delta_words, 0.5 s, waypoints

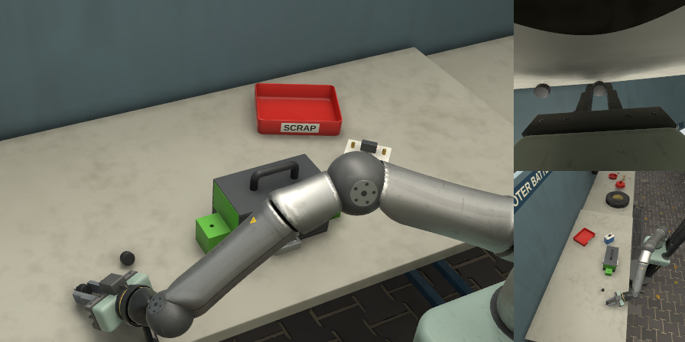R -237 1055 940, -72 43 55, -61 0 -79, 24. Camera 1918, 4 63 78, 100 -6 0

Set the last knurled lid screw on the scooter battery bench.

R down 5 tipaway 0 open 15
